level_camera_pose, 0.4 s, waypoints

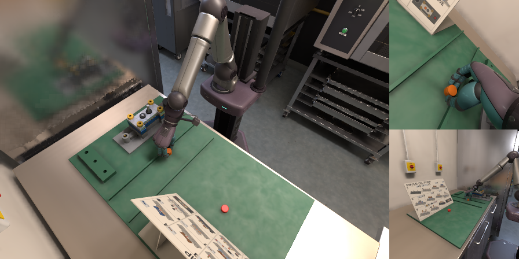R -97 784 477, 0 100 0, -51 0 -86, 23, tips 15 24 124, 24 64 126, 6 60 126, -10 40 66, -22 39 59. Base. Camera 817, 2 79 61, 100 -2 0
R476696369500600500449500414023t500500500i500500500m500500500r500500500l500500500 B500500500

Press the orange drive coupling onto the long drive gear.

R476696369500600500449500414006t500504499i499496500m500496499
